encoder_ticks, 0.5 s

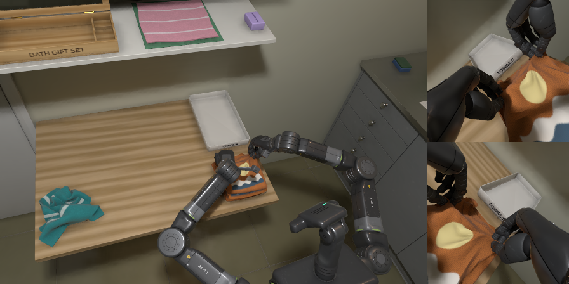R joints 125 26 -85 85 -101 71 -134, 662 -45 99, 1 9 -100, 96 28 4, 0, tips 16 44 122, 20 59 125, 4 58 125, -13 53 122, -28 55 109. L joints 111 36 -68 98 65 -75 43, 647 84 95, 15 -13 -98, -93 33 -18, 0, tips 16 -48 121, 21 -61 126, 4 -58 126, -13 -53 122, -28 -55 109. Torso joints 85. Base. Camera -48 537 1244, 56 -30 -77, -36 -93 9
3472,2349,1078,3010,893,2859,528,0,16,44,122,20,59,125,4,58,125,-13,53,122,-28,55,109,3310,2452,1279,3166,2788,1199,2542,0,16,-48,121,21,-61,126,4,-58,126,-13,-53,122,-28,-55,109,85,0,0,2048

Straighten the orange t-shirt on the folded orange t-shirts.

3478,2366,1085,3010,905,2866,508,0,18,66,111,20,43,119,4,51,122,-13,54,121,-28,55,109,3321,2430,1280,3154,2787,1187,2549,0,19,-67,111,20,-43,118,5,-49,122,-13,-54,122,-28,-55,109,85,0,0,2048
